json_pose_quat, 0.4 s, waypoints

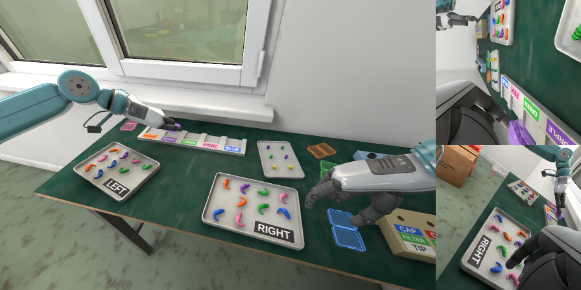R 455 -157 77, -8 3 -100, 18 98 2, 40, tips 15 9 125, 16 84 126, 7 44 74. L 641 263 68, 68 -14 -72, 19 98 -1, 29, tips 15 -15 124, 15 -76 125, 6 -43 66. Base. Camera 284 19 356, 72 17 -68, 23 -97 0
{"right": {"position": [0.455, -0.157, 0.077], "rotation": [0.042, -0.090, -0.995, -0.013], "gripper": 0.040, "thumb": [0.015, 0.009, 0.125], "index": [0.016, 0.084, 0.126], "middle": [0.007, 0.044, 0.074]}, "left": {"position": [0.641, 0.263, 0.068], "rotation": [0.370, 0.086, 0.924, -0.040], "gripper": 0.029, "thumb": [0.015, -0.015, 0.124], "index": [0.015, -0.076, 0.125], "middle": [0.006, -0.043, 0.066]}, "base": [0.000, 0.000, 0.000]}

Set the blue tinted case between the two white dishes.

{"right": {"position": [0.449, -0.214, 0.062], "rotation": [0.001, -0.010, -1.000, -0.004], "gripper": 0.039}, "left": {"position": [0.672, 0.277, 0.051], "rotation": [0.374, 0.000, 0.927, -0.005], "gripper": 0.015, "thumb": [0.015, -0.022, 0.123], "index": [0.016, -0.071, 0.124]}}
